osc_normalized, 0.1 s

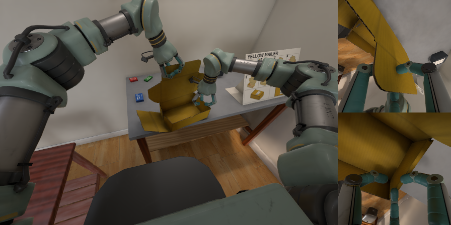R 521 -305 76, 4 0 -100, 18 -98 1, 29, tips 0 -24 132, 20 11 132, -19 10 131. L 565 -152 247, 7 -43 -90, 99 17 0, 1, tips 0 12 131, 6 -4 130, -5 -4 129. Base. Camera 101 -18 504, 67 -15 -73, -22 -97 0

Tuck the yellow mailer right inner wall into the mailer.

[-0.007, -0.031, 0.070, 0.008, 0.005, -0.067, -0.09, 0.000, -0.052, 0.051, 0.039, 0.020, 0.027, -0.042, 0.026, 0.022, 0.003, -0.001, -0.001, 0.000, 0.000, 0.000, 0.94, 0.000, 0.000, 0.000, 0.000, 0.000, 0.000, 0.000, 0.000, 0.000, 0.000, 0.000, 0.000]
